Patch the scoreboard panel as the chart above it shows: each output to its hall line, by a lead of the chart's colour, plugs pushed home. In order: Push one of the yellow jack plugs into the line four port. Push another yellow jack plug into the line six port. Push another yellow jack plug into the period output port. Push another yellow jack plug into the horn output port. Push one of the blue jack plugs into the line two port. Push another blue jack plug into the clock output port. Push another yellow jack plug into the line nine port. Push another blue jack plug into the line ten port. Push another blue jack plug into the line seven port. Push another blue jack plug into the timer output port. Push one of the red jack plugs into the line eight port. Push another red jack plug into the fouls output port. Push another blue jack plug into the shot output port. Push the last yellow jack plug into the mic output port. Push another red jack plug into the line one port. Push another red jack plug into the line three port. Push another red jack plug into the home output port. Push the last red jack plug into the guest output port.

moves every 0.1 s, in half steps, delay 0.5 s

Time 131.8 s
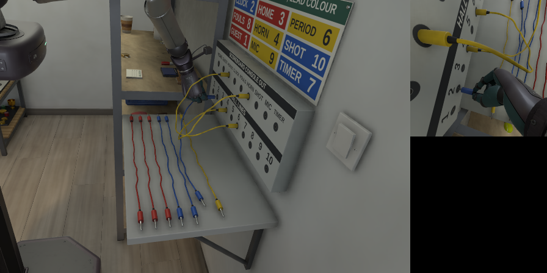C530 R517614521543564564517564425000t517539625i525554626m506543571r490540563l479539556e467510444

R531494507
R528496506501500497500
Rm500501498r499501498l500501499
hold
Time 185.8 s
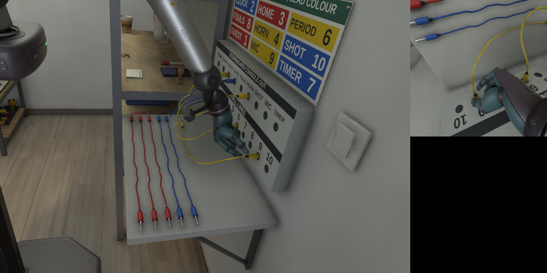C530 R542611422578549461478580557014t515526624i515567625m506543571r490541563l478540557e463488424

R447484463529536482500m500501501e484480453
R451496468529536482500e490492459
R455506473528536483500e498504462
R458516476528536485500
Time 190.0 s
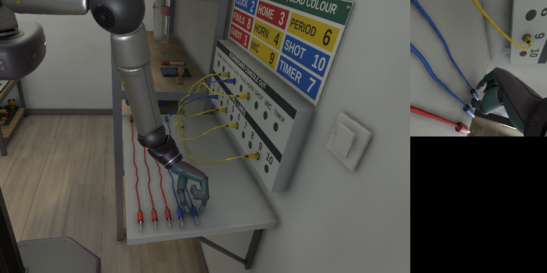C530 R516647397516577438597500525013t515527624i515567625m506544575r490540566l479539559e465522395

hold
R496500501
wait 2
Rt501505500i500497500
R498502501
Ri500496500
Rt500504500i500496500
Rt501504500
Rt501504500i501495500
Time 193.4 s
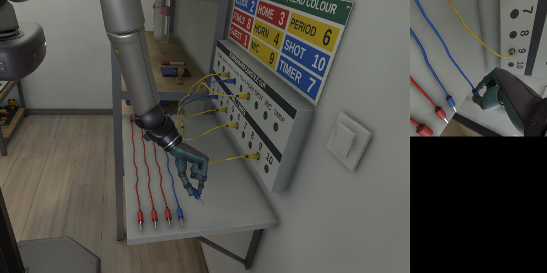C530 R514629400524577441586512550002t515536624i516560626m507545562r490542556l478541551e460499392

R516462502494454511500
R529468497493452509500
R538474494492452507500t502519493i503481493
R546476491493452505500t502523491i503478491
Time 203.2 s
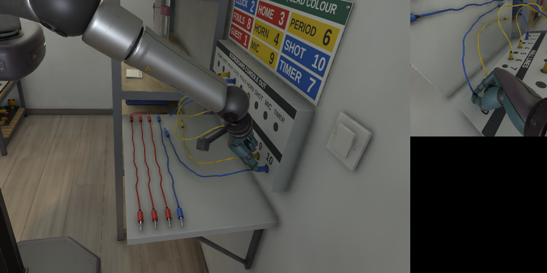C530 R551612407568572487475540588007t516530625i516561626m506544573r490541563l479539558e452518370

R432488514507540512500i500499500
R436494512509546512500
R441500508508548510500
R447506501507548508500
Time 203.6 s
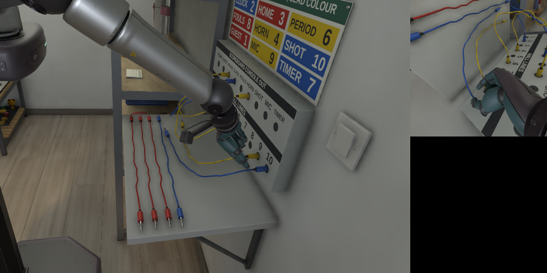C530 R540609407566573482481539590014t515527624i515567625m506544575r490541565l478539560e447507367

R454510497507548506500
R458516491506548504500
R461520489507548502500
R461524487506548500500
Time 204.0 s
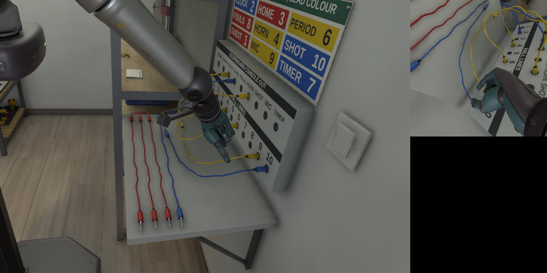C530 R529608409555578470502534594013t515527624i515567625m506544574r490540566l478539560e446493373

R461526487507548497500
R461526487507548495500
R460528486505548491500
R463532487505548490500
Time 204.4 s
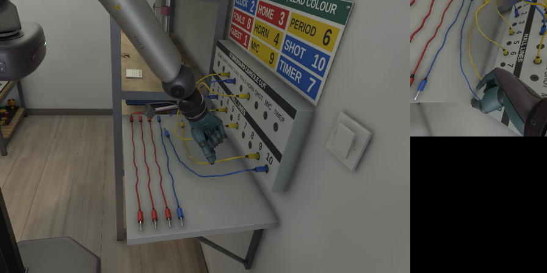C530 R521610407542581460527531591013t515527624i515567625m506544574r490540566l478539560e449485382

R463534487504548488500
R463538487503546486500
R464538486500546485500
R470542488500544483500
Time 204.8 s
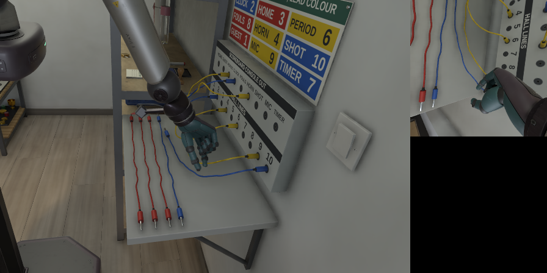C530 R515615405532582453552526581013t515527624i515567625m506544574r490540566l478539560e453483391

R474548489499544481500
R483554489500544478500e534572515
R489560489500542478500e533586513
R496560489498540479500e529586508
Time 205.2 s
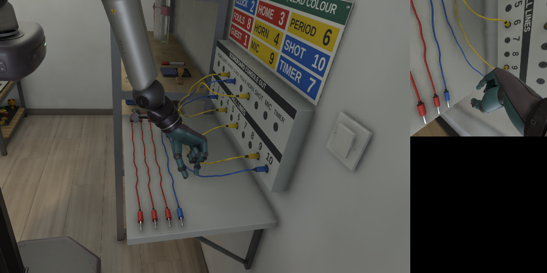C530 R509621402524581447574520564013t515527624i515567625m506544574r490540566l478539560e457487398

R499556492499534481500
R500544494499528486500
R498532494498520490500
hold
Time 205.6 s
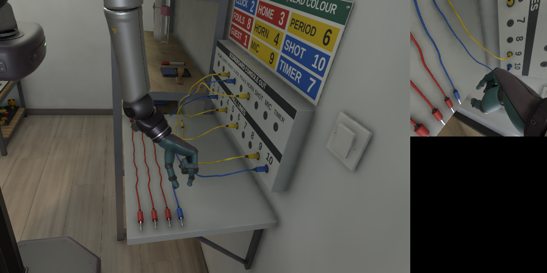C530 R505630400519579442590510543013t515527624i515567625m506544574r490540566l478539560e463498401

R497508499499504496500
hold
R498500501
hold
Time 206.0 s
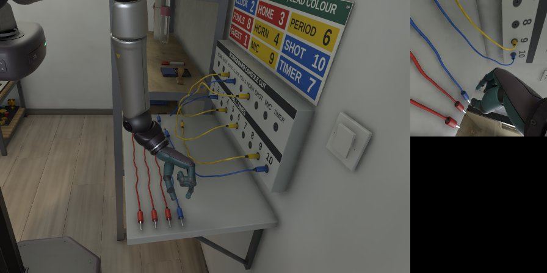C530 R505638399515577438597502526013t515527624i515567625m506544574r490540566l478539560e466510402

hold
hold
hold
R499500498
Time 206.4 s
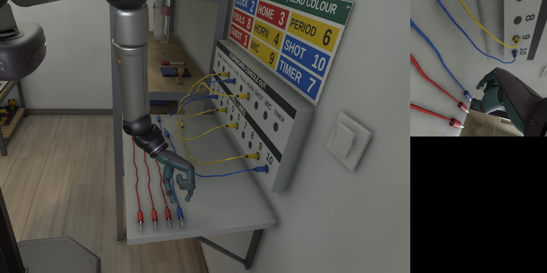C530 R505639398515576437597500524013t515527624i515567625m506544574r490540566l478539560e467512403

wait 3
R501510491
R504522483
R505534479
R505536481
R502532489
R502524493
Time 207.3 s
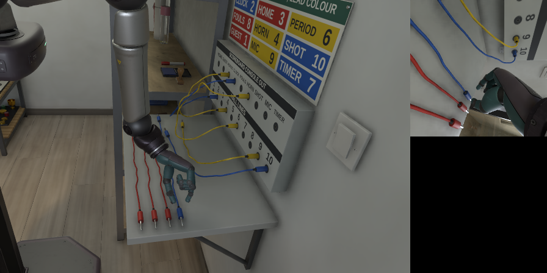C530 R506640398515576437597500524013t515527624i515567625m506544574r490540566l478539560e467512403

R499514496
hold
hold
hold
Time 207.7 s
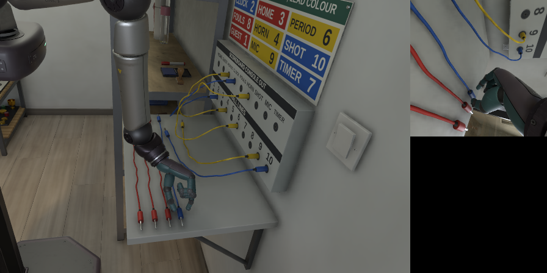C530 R507646395515576437597501524013t515527624i515567625m506544574r490540566l478539560e467517402

Rt500505500i500496500
R500502500
Rt500505500
Rt501505500i501496500
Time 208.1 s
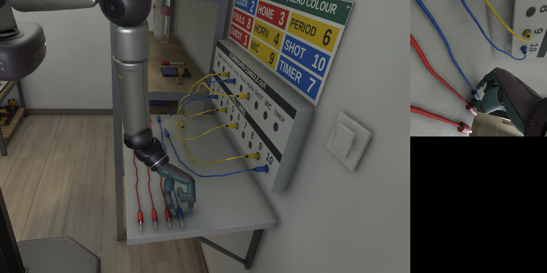C530 R507647395515576437597501524013t515527624i515567625m506544574r490540566l478539560e467519402

Rt501505500i501496500
Rt501505500
R496502500t500505500i500495500
Rt501507498i501493498m500500499
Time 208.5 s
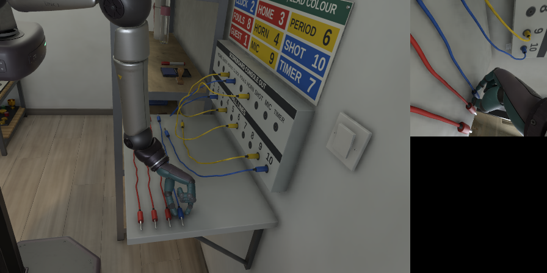C530 R507648395515576437597500524007t514532625i515564625m506544574r490540566l478539560e467519402

Rt502519493i503481493m500500497r500500498l500500498
Rt504529486i506470486r500500497l501500497
Rt504531484i506468484m500500497
Rt505531484i507467483m500500497r500500497l501501497
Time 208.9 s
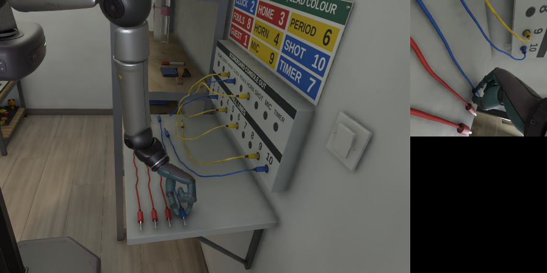C530 R507647395516576437597500524003t514535625i515562626m506544574r490540566l478539560e467519402

Rt504530485m500500497r500500497
Rm500500497l500500498
Rm500500497r500501497l500500498
hold
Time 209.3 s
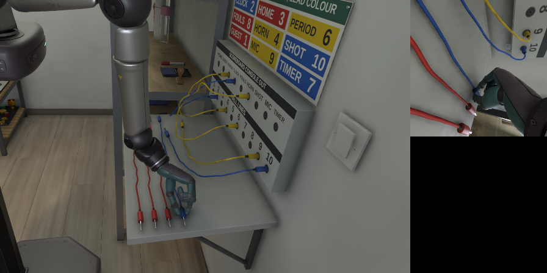C530 R507647395516576437597500524000t515538624i515561625m506544572r490540563l479539557e467519402

R496494500m500500497r500501497l500501498
R496480500502498499500
R494460500501492497500m500500497r500501498l500501498e493464488
R492442501500484494500t503524490i505473488m500500497l500501498e489452478
R488434503499474492500t502516494i503481493r500501498
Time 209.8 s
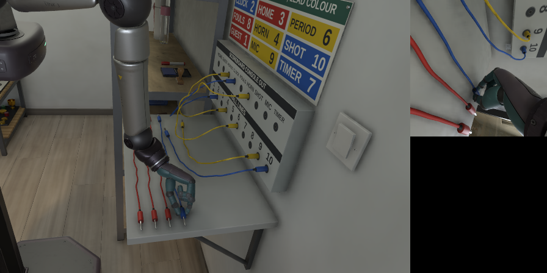C530 R507647395516576437597500524000t515538624i515561625m506544567r490541559l479540554e467519402

R487432505498466490500t502513495i503483494m500501498r499501499
R483436507497460488500r499501499
R483440511499454487500t502516494i503482493
R482444514500452489500t502520493i503479492m500500501r500501500
